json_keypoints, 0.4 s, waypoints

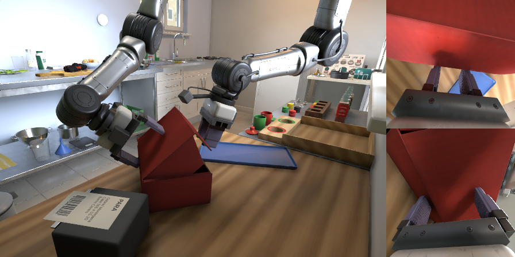R 373 -73 108, -63 48 -61, -48 37 80, 94. L 247 23 112, 24 -19 -95, -61 -80 1, 40. Camera 706 319 346, -75 -56 -36, -61 79 3
{"right": {"points": [448.7, -130.4, 180.7, 400.1, -93.5, 62.8, 345.1, -51.9, 153.3]}, "left": {"points": [218.3, 45.3, 226.0, 228.8, -1.3, 111.9, 265.1, 46.5, 111.5]}}

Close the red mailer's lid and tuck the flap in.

{"right": {"points": [448.5, -129.9, 180.3, 399.5, -93.0, 62.6, 344.7, -51.7, 153.1]}, "left": {"points": [229.7, 37.1, 219.3, 245.2, -13.3, 107.4, 281.6, 34.4, 107.1]}}
